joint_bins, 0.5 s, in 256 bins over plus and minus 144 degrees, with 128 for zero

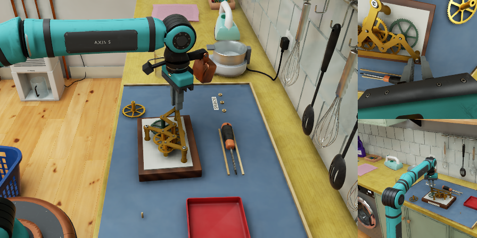R joints -12 4 90 0 87 -14, 682 135 105, -1 0 -100, -44 90 1, 17. Camera 654 -714 694, 3 79 -61, 100 -4 1

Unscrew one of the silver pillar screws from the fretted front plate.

128 128 128 128 128 181 40
